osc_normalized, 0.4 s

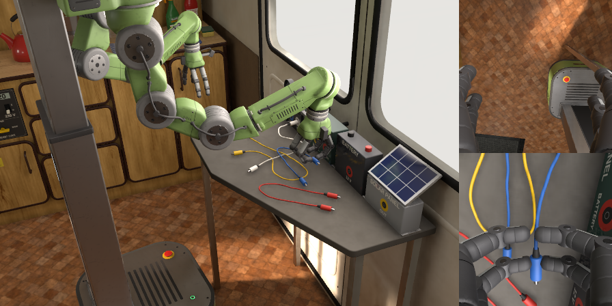R 510 -300 50, -3 14 -99, 100 -2 -3, 4, tips 19 -12 128, 18 7 127, -18 13 129, -18 -12 129. L 415 345 74, 0 0 -100, 0 -100 0, 126, tips 18 74 147, 18 -74 147, -18 -74 147, -18 74 147. Base. Camera -199 -1297 802, 35 78 -51, 90 -44 -6

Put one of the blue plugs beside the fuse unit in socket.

[0.020, 0.453, 0.210, -0.023, 0.006, 0.703, 1.00, -0.004, 0.103, -0.070, 0.000, -0.145, -0.106, 0.000, -0.144, -0.111, 0.000, 0.143, -0.110, 0.000, 0.000, 0.000, 0.000, 0.000, 0.000, -1.00, 0.000, 0.000, 0.000, 0.000, 0.000, 0.000, 0.000, 0.000, 0.000, 0.000, 0.000, 0.000, 0.000, 0.000, 0.000]
